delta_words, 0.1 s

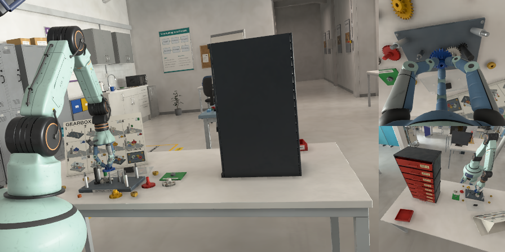R -402 366 1483, 0 100 -1, -61 1 79, 17, tips 0 -15 146, 14 8 146, -15 9 147. Base. Camera 472, -2 16 99, 99 12 0

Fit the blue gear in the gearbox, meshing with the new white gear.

R down 6 close 14t500506498i491494495m510495495 B500500500
